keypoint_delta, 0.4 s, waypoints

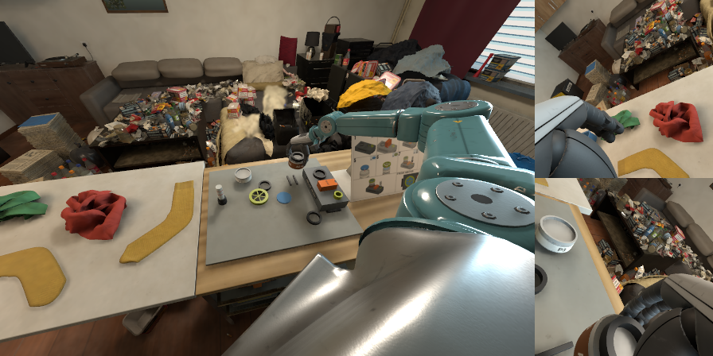R 125 473 596, 1 100 0, -70 0 71, 61, tips 15 9 125, 21 85 125, 4 86 125. L -456 68 55, 0 100 0, 67 0 -75, 96, tips 15 12 123, 21 -106 124, 4 -106 125. Head -42 45. Camera 594, 0 70 71, 100 0 0

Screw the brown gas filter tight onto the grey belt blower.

R588477469499500524498500474t501526496i499484499m501490499 L500500500500500500500500500 E500500
